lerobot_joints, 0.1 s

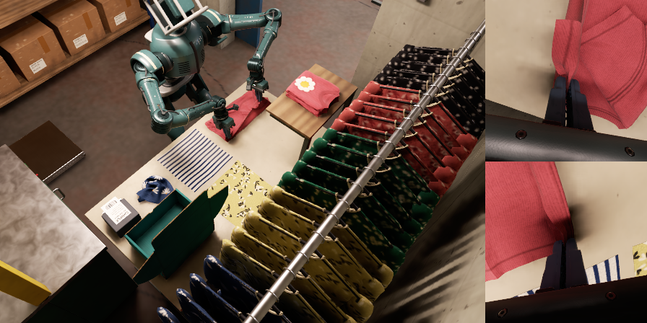R joints 91 32 -107 115 66 -73 -1, 437 -89 38, 30 0 -95, 95 -1 30, 3. L joints 100 49 -108 122 78 -75 -15, 421 178 86, 22 1 -98, -98 0 -22, 4. Torso joints 344. Base. Camera 1178 -892 1501, -33 42 -84, 76 65 3
{"right_j1.pos": 90.9, "right_j2.pos": 31.6, "right_j3.pos": -106.9, "right_j4.pos": 114.6, "right_j5.pos": 65.8, "right_j6.pos": -73.5, "right_j7.pos": -0.7, "right_grip.pos": 2, "left_j1.pos": 100.0, "left_j2.pos": 48.9, "left_j3.pos": -107.6, "left_j4.pos": 122.0, "left_j5.pos": 77.6, "left_j6.pos": -74.7, "left_j7.pos": -15.1, "left_grip.pos": 3, "t1.pos": 343.8, "forward.pos": 0.0, "left.pos": 0.0, "turn_left.pos": 0.0}

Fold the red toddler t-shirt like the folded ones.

{"right_j1.pos": 91.5, "right_j2.pos": 31.5, "right_j3.pos": -109.6, "right_j4.pos": 119.4, "right_j5.pos": 57.3, "right_j6.pos": -74.2, "right_j7.pos": 6.4, "right_grip.pos": 0, "left_j1.pos": 99.3, "left_j2.pos": 51.0, "left_j3.pos": -109.1, "left_j4.pos": 129.4, "left_j5.pos": 68.9, "left_j6.pos": -74.3, "left_j7.pos": -8.0, "left_grip.pos": 0, "t1.pos": 341.5, "forward.pos": -0.1, "left.pos": -0.2, "turn_left.pos": 0.0}
